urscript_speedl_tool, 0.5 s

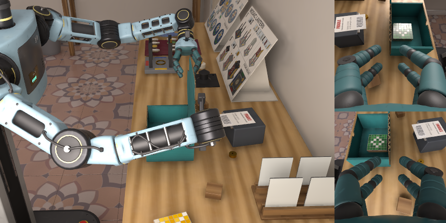R 81 602 847, -2 63 78, 100 0 3, 29, tips 19 -23 131, 19 23 131, -19 23 131, -19 -23 131. L 69 600 1225, 2 63 -78, -100 0 -3, 29, tips 19 23 131, 19 -23 131, -19 -23 131, -19 23 131. Base. Camera 766, 0 53 85, 100 1 0

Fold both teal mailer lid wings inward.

speedl(in_tool([0.026, 0.001, 0.076, 0.00, 0.00, -0.01]), a=5) # right
rq_move(221) # right
set_thumb([0.000, 0.010, 0.000]) # right
set_index([0.000, -0.011, 0.000]) # right
set_middle([0.000, -0.011, 0.000]) # right
set_ring([0.000, 0.008, 0.001]) # right
speedl(in_tool([0.024, -0.001, 0.074, 0.00, 0.00, 0.00]), a=5) # left
rq_move(237) # left
set_thumb([0.000, -0.014, -0.002]) # left
set_index([0.000, 0.016, -0.003]) # left
set_middle([0.000, 0.016, -0.003]) # left
set_ring([0.000, -0.016, -0.003]) # left
set_base([0.000, 0.000, 0.000])
